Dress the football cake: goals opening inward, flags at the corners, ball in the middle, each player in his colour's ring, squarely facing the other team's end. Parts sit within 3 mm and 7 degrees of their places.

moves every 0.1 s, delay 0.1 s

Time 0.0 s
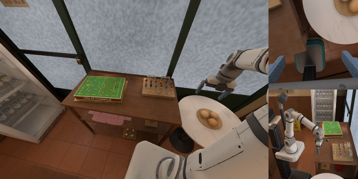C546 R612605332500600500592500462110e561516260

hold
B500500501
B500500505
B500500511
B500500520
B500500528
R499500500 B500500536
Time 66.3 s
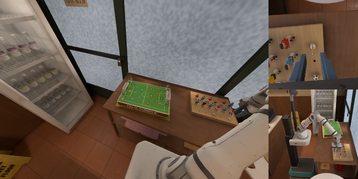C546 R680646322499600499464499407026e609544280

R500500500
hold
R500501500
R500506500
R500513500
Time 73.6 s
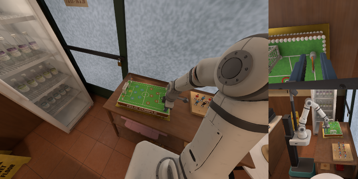C546 R559647336500600500471500404026e552519274

R503439499
R509444499
R517456499499500500506
R530475499
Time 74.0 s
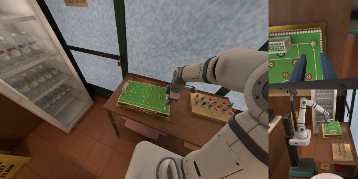C546 R561624336500600500471500404026e550515258

R543493499
R554509498500501500500
R561518497
R564521497500501499500
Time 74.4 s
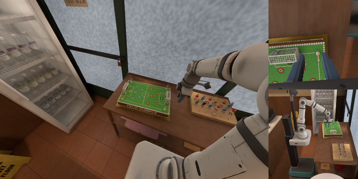C546 R577619335499600499471499404032e553515257

R565520497500501499500
R566519497500502499500
R566519496
R566518497500501499500
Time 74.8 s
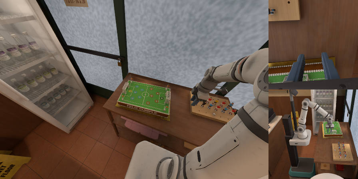C546 R603626334499600499469499405032e562518266

R565517497500501499500
R566517497500502499500
R566517497
R563517497500501499500
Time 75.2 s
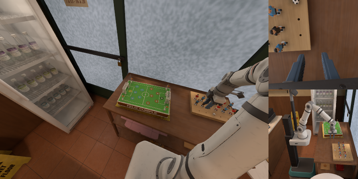C546 R629633332499600499467499406032e577524274

R558517497500501499500
R546518498
R534519499500501499500
R519517500
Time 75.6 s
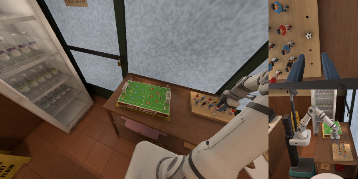C546 R652640331499600499466499406032e592532280

R508513500
R501507500
hold
hold
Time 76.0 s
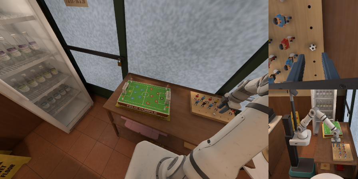C546 R657646331500600499465499406032e596536282

hold
R500506500
R501514500
R501525500
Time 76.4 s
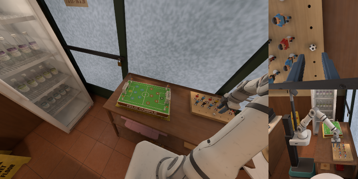C546 R657647331500600499465499406032e597536282

R501531500
R500531500
R500526500
R499518499
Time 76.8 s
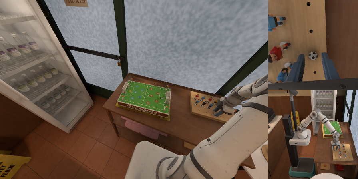C546 R657659331500600499465499406032e601540285

R500510499500500500482
R500504500
hold
hold
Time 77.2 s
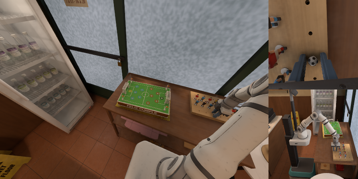C546 R657663331500600499465499406023e603543287

hold
R500500499
R500499500
R500492500
R500482500
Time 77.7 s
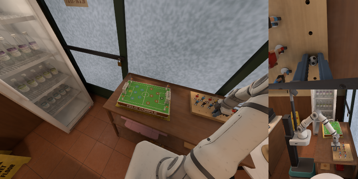C546 R657663331500600499465499406017e603543287

R499465500
R496451500
R488444503
R477448508
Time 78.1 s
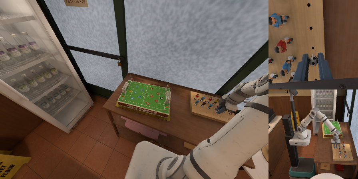C546 R656648331500600499465499406017e598537283

R460461514
R445474519
R435485522
R433490523500499501500
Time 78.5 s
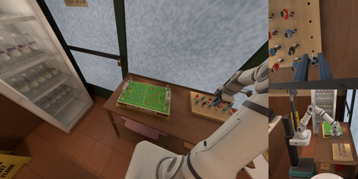C546 R639633337500600499465499406017e585528279

R433493523
R433494523500499501500
R432495523
R432495524500499501500
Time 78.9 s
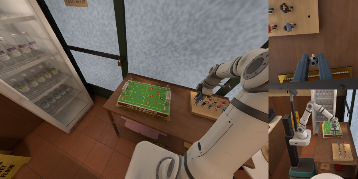C546 R612630347500600499466499406017e571524278

R432496524
R432497523500499501500
R432498523
R433499524501499501500
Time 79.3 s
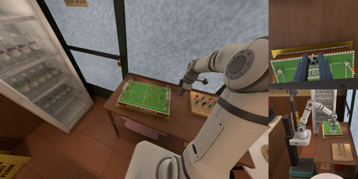C546 R584628356500600499467499405017e561522279

R433501524500498501500
R432504524
R432509524
R434514523
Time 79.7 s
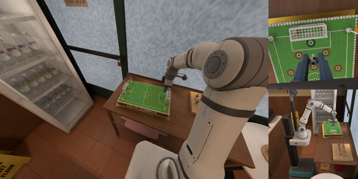C546 R557629365500600499469499405017e552523284

R438521522501499501500
R444527521
R455530517500499500500
R467529512500499500500
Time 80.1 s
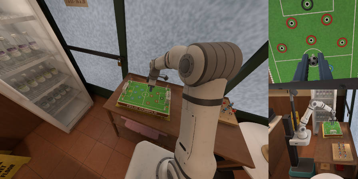C546 R533637374500600499470499405017e543528294

R482523507
R492516503
R498508501
hold
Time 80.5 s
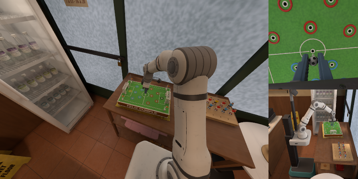C546 R526646376500600499471499404017e538533301

hold
hold
R502503500
R502507500
R502511500
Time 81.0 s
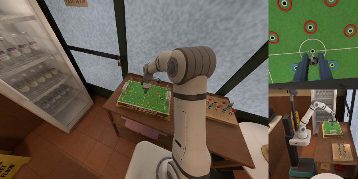C546 R526647376500600499471499404017e539534301

R501512501
R500513500
R500511500
R500509500
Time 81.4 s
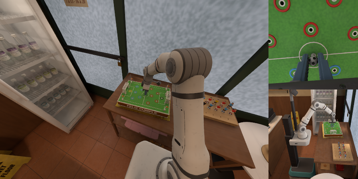C546 R526651376500600499471499404017e538536304

R500506500
hold
hold
R500501500
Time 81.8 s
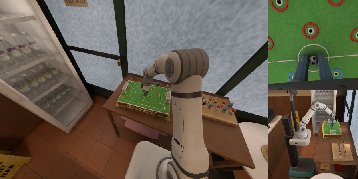C546 R526654376500600499471499404017e538537305

R500501500500500500513
hold
hold
hold
R500500500
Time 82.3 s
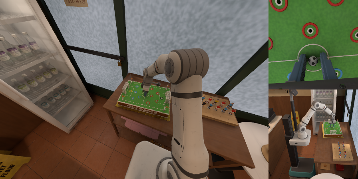C546 R526654376500600499471499404030e538537305

R500493500
R500483500
R502467499
R507456499
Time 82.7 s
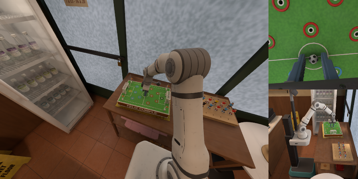C546 R526651376500600499471499404030e538535303

R521457497
R536468495
R553483493
R565494492
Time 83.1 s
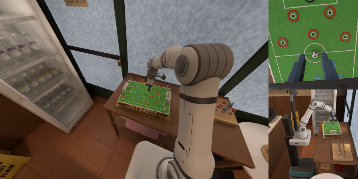C546 R534635375500600499471499404030e543529296

R571501491500501500500
R571502491
R571503490
R571503490500501499500
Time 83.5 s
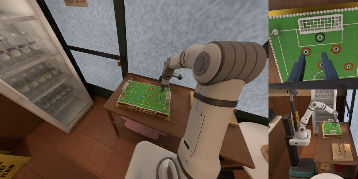C546 R561634372499600499470499405030e553527292

R571504491
R571503491500501499500
R571504491
R571504491500501499500
